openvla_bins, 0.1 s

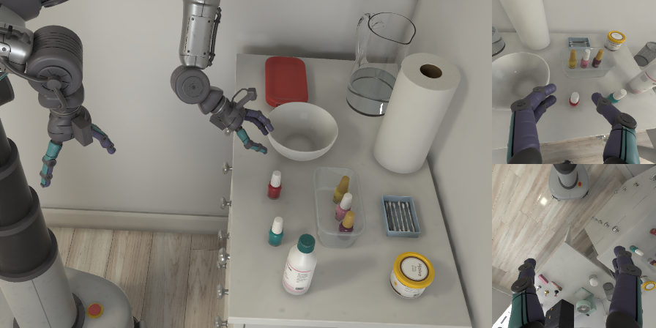R -228 -3 788, -7 67 74, 71 -49 50, 83, tips 0 -50 96, 8 49 97, -8 49 97. L 33 -46 1058, 75 53 40, -16 73 -67, 39, tips 0 26 96, 8 -25 97, -8 -25 97. Camera 899, 7 -67 -74

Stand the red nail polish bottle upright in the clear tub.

127 133 134 128 128 128 255 128 128 128 128 128 128 128 128 128 128 133 133 128 128 128 122 128 128 128 128 128 128 128 128 128
